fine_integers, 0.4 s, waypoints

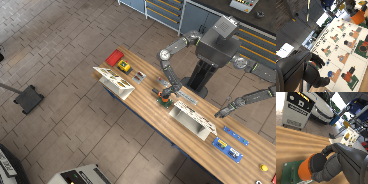R 534 -124 172, 0 2 -100, 71 -70 -1, 53, tips 14 6 104, 20 71 105, 5 71 105, -8 36 47, -18 35 43. L 414 341 217, 34 0 -94, -87 38 -31, 34, tips 12 -16 104, 20 -62 106, 6 -62 105, -9 -34 55, -18 -33 50. Base. Camera 967 95 1548, -20 -31 -93, -65 75 -12
53446,-12414,17190,-28838,-12021,-44,5260,1380,601,10445,1978,7118,10510,504,7124,10478,-820,3618,4712,-1825,3493,4312,41357,34147,21706,-15859,23568,-2723,3357,1213,-1616,10402,1972,-6246,10583,574,-6220,10511,-865,-3400,5519,-1766,-3287,4989,0,0,0

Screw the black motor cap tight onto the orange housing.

53357,-12442,17280,-29817,-9690,107,5359,1380,495,10444,1999,7240,10510,508,7281,10515,-831,3559,4659,-1798,3497,4321,41295,34131,21736,-15856,23650,-2706,3434,1204,-1603,10401,1969,-6250,10581,572,-6224,10508,-869,-3398,5511,-1734,-3290,5006,-15,17,9
